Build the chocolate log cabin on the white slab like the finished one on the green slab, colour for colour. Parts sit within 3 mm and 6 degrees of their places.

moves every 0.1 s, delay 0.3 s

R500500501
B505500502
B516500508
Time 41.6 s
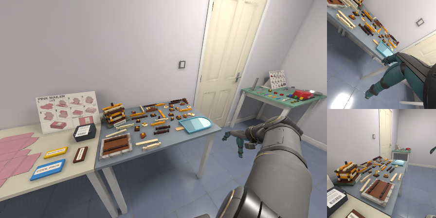C529 R578600342500600500477500597081t513490603i518589604m503590605e530554264 E487529

B531500517
B545501524
B555501528
B559501530
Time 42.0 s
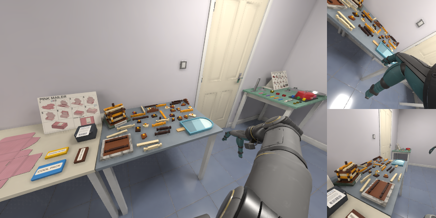C529 R578600342500600500477500597081t513490603i518589604m503590605e531554263 E487529

B557501530
B550501526
B539500520
B525500513
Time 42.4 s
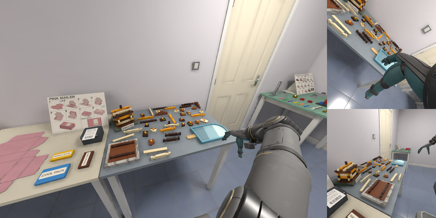C529 R578600342500600500477500597081t513490603i518589604m503590605e531554261 E487529

hold
hold
hold
hold
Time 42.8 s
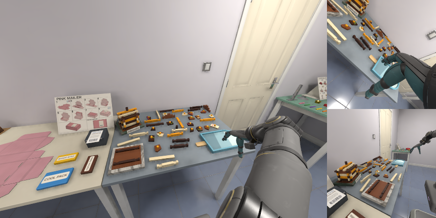C529 R578600342500600500477500597081t513490603i518589604m503590605e531554262 E487529

hold
E502504
E511524
E525555
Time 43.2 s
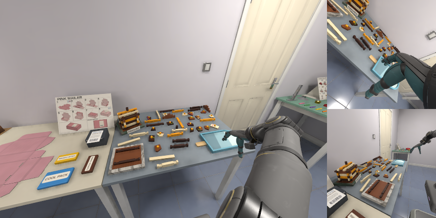C529 R578600342500600500477500597081t513490603i518589604m503590605e530554264 E487529

E538585
E544599
E541590
E528562
